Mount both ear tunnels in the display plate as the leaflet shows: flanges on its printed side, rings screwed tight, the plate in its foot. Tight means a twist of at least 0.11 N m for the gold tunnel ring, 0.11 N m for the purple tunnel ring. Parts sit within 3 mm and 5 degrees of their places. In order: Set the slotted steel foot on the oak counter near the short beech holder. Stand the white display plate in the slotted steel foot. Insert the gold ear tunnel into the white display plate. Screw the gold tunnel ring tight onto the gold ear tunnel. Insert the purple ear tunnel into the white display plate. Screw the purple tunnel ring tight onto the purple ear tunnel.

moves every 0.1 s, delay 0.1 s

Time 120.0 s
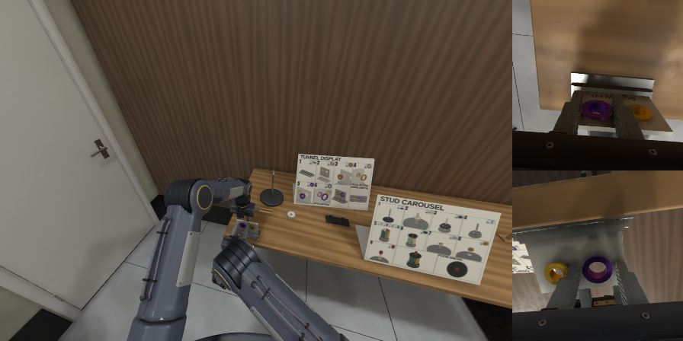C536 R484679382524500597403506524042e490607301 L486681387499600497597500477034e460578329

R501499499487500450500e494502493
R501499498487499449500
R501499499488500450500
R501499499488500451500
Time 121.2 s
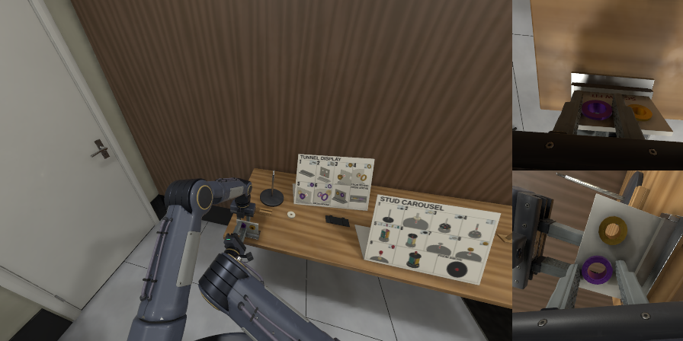C536 R485679383524500597540591490042e484609293 L486681387499600497597500477034e460579329

R501499499500500501460
R501499499500500500460
hold
R501499499500500500463
hold
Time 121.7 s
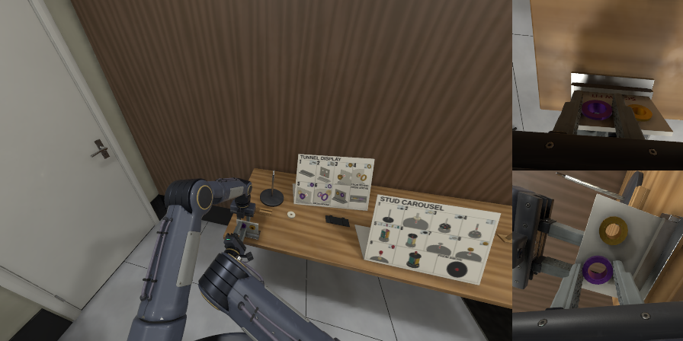C536 R485679383524500597540591490035e484609293 L486681387499600497597500477034e460579329

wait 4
R501499499504500516500
R501499499509500533500
R501499499511500544500
R501499499512500549500e508498511
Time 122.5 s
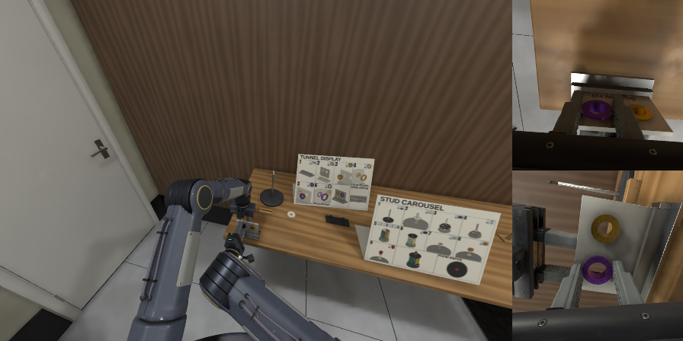C536 R485679383524500597517599496035e485608294 L486681387499600497597500477034e460579329

R501499499513500551500
R501499500513500551500
R500499499513500552500
R501499499513500553500
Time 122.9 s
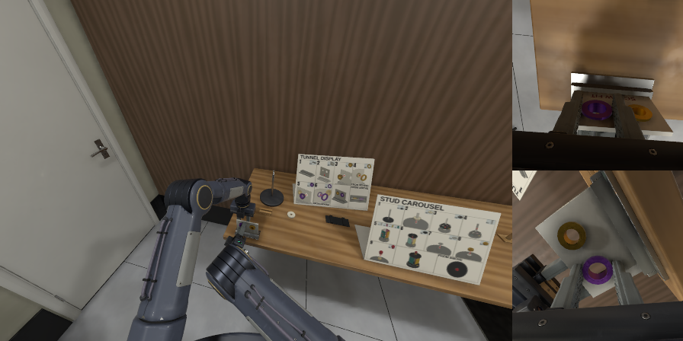C536 R485679383523500597446583513035e488607298 L486681387499600497597500477034e460579329

R501499499513501552500e511499513
R501499499513501551500
R501499500513500552500
R501499499513500552500
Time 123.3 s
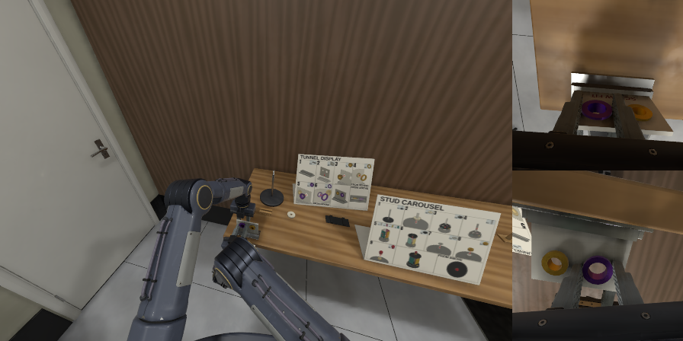C536 R485679383524500597404517523035e492607303 L486681387499600497597500476034e460579329

R501500499513501551500e512502513
R501500499513501551500
R501499499513500552500
R501499499513500552500
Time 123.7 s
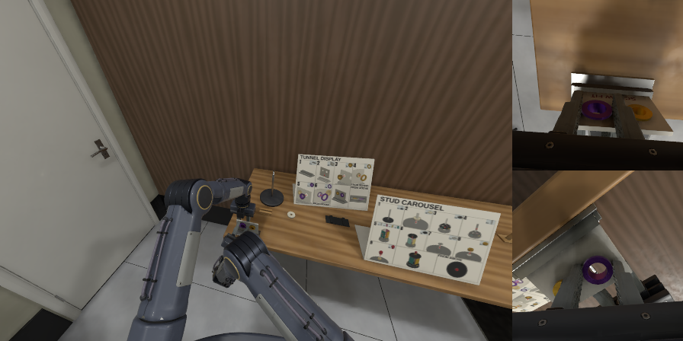C536 R485679383524500597421441519035e496607308 L486681387499600497597500476034e460579329

R501499499513500551500e514504513
R501499499513500552500
R501499499513500552500
R500499499513500552500e515507513
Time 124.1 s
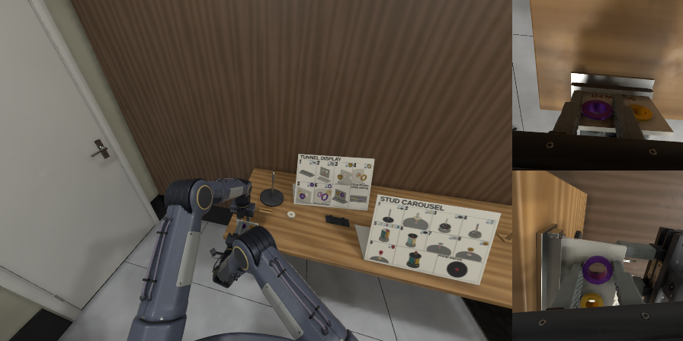C536 R485679383524500597486401503035e501608313 L486681387499600497597500477034e460578329

R500499499513500552500
R501499500512500550500
R501499499511500547500
R501499499510500540500e514508510
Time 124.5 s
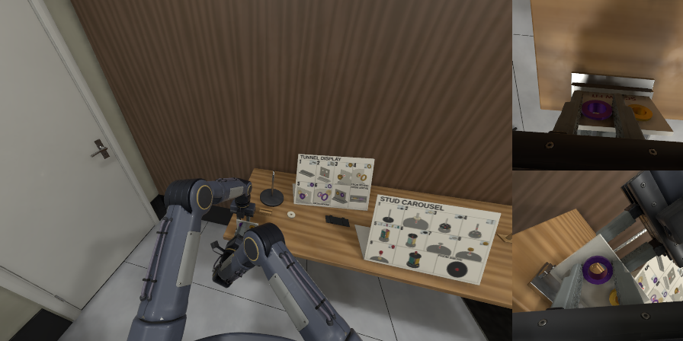C536 R485679383524500597559421485035e508610318 L486681387499600497597500476034e460579329

R501499499509500534500
R501500499507500528500e501502501
R501500499506500523500
R500500499505500519500
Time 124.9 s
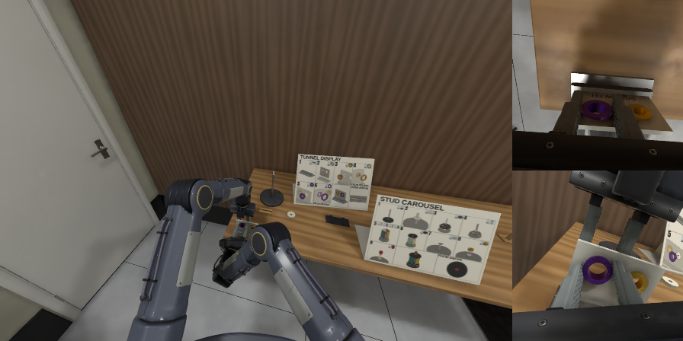C536 R485679383524500597590463478035e511612320 L486681387499600497597500476034e460579329

R501500499504500516500
R501500499503500512500
hold
R501500499500500503500
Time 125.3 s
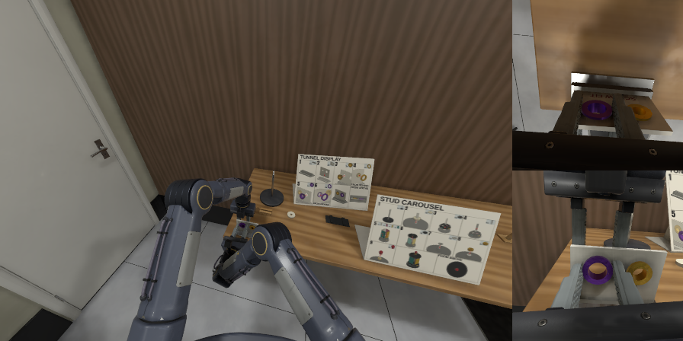C536 R485679383524500597596486476035e513613321 L486681387499600497597500476034e460579329

hold
hold
R500500499500500501515 L501499499500500500514
R500500499500500501507 L501499499500500500508
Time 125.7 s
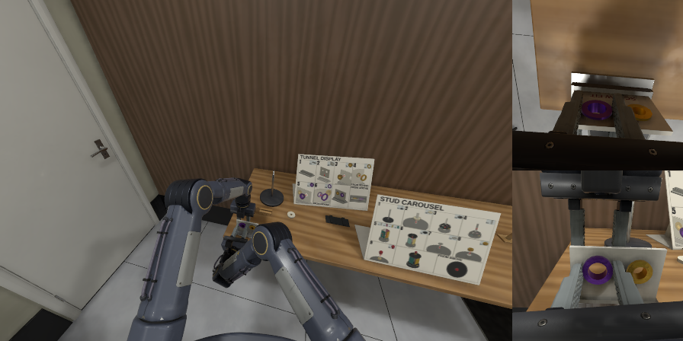C536 R485679383524500597596488476035e513613321 L486681387499600497597500477034e460579329

hold
hold
hold
hold
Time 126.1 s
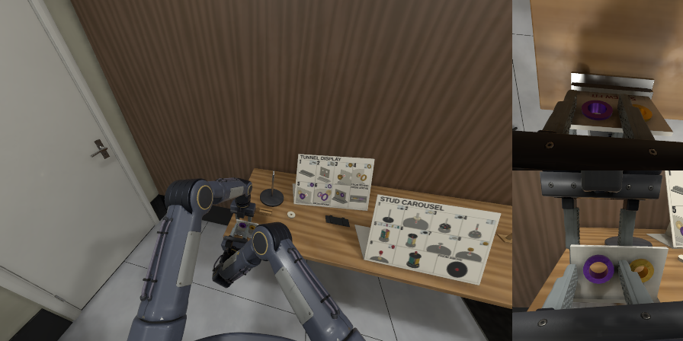C536 R485679383524500597596489476042e513613321 L486681387499600496597500476046e460579329

hold
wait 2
R498499488 L501487502
R495499475 L502473505
R493498467 L503464507
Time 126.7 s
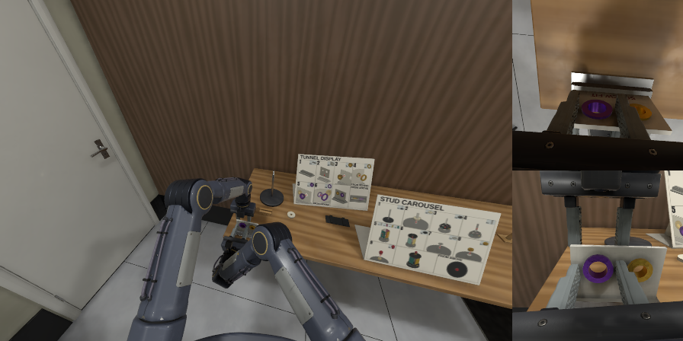C536 R484679381524501597596489476042e512613321 L486679387499600496597500477042e460578328

R492499466e480496487 L503460508
R494499472e480494486 L503460508
R496499480e489498492 L503462508
R499499490 L503471506
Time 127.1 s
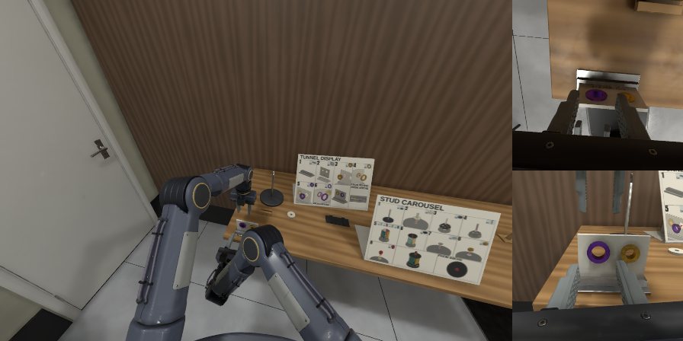C536 R481679368524500597597489477042e505611316 L487663391499600497597500477042e460574326

R500500497 L502479505
L501488502
hold
hold
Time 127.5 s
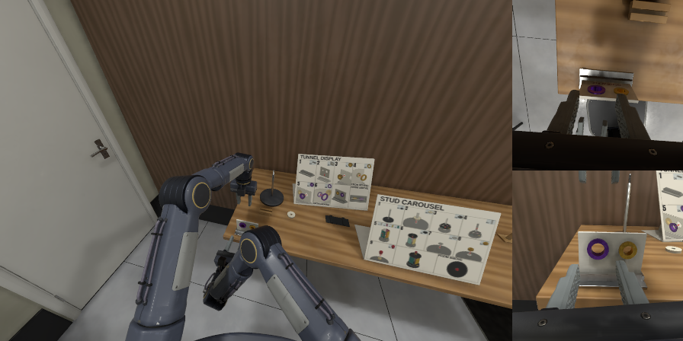C536 R480679366524501597596489476042e505611316 L487653394499600496597500477042e460573325

hold
hold
hold
hold
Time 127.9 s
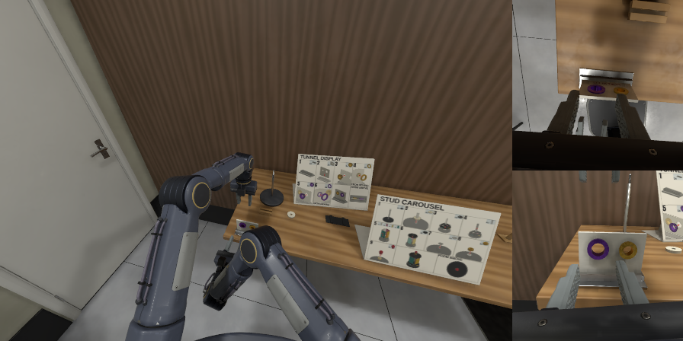C536 R480679366524500597596489476042e505611316 L487653394499600496597500477042e460573325

hold
hold
hold
hold
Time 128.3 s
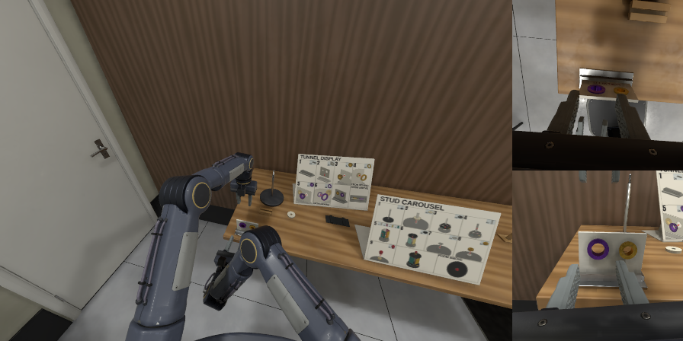C536 R480679366524500597596489476042e505611316 L487653394499600496597500477042e460573325

done
